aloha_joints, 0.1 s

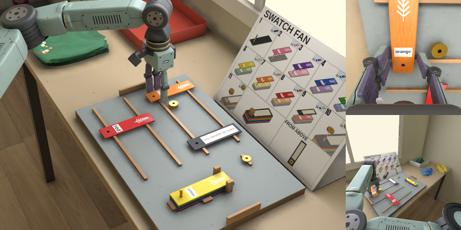R joints -38 99 80 92 81 99 140, 757 -79 48, 0 0 -100, -26 -97 0, 49. Torso joints 552. Base. Camera -49 -916 903, 56 54 -63, 70 -71 1
[-0.670, 1.725, 1.405, 1.608, 1.408, 1.725, 2.438, 0.41, 0.552, 0.000, 0.000, 0.000]

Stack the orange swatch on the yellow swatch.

[-0.670, 1.724, 1.406, 1.608, 1.409, 1.725, 2.438, 0.25, 0.552, 0.000, 0.000, 0.000]
